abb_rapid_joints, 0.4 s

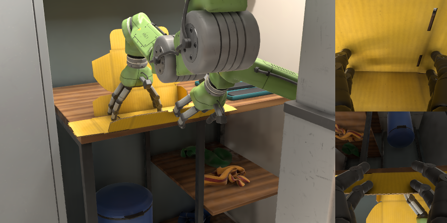R joints -61 -25 27 109 -3 -108 1, 379 35 828, 68 -2 -73, 3 100 1, 68, tips 18 -42 146, 18 41 146, -18 42 146, -18 -42 146. L joints -7 -19 78 42 35 -110 -50, 540 147 819, 19 -1 -98, 4 100 0, 126, tips 18 74 147, 18 -74 147, -18 -75 147, -18 73 147. Torso joints 668. Base. Camera -495 560 1183, 85 -43 -32, -45 -89 -1
T_ROB_R: MoveAbsJ [-61.4,-24.6,27.0,109.0,-2.7,-107.8,0.9], vmax, fine, tool0;
T_ROB_R: g_MoveTo 67.8;
T_ROB_R: Set_thumb [18.3,-42.3,146.2];
T_ROB_R: Set_index [18.4,41.4,146.4];
T_ROB_R: Set_middle [-18.4,41.9,146.4];
T_ROB_R: Set_ring [-18.4,-41.6,146.4];
T_ROB_L: MoveAbsJ [-6.7,-18.7,77.8,42.4,34.7,-110.1,-49.9], vmax, fine, tool0;
T_ROB_L: g_MoveTo 126.1;
T_ROB_L: Set_thumb [18.1,73.7,147.0];
T_ROB_L: Set_index [18.4,-73.9,147.0];
T_ROB_L: Set_middle [-18.4,-74.5,146.6];
T_ROB_L: Set_ring [-18.4,73.4,146.9];
Set_torso [667.6];
Set_base [0.0,0.0,0.0];

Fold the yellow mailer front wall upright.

T_ROB_R: MoveAbsJ [-46.3,-13.4,30.3,102.8,19.1,-120.9,-7.4], vmax, fine, tool0;
T_ROB_R: g_MoveTo 68.1;
T_ROB_R: Set_index [18.4,41.5,146.7];
T_ROB_R: Set_middle [-18.4,41.5,146.7];
T_ROB_R: Set_ring [-18.4,-42.4,146.3];
T_ROB_L: MoveAbsJ [-6.7,-18.8,76.3,42.7,33.7,-108.2,-51.1], vmax, fine, tool0;
T_ROB_L: g_MoveTo 117.1;
T_ROB_L: Set_thumb [19.1,69.7,147.9];
T_ROB_L: Set_index [18.4,-64.9,149.0];
T_ROB_L: Set_middle [-18.4,-73.8,147.4];
T_ROB_L: Set_ring [-18.4,73.2,147.0];
Set_base [0.0,-0.1,0.0];
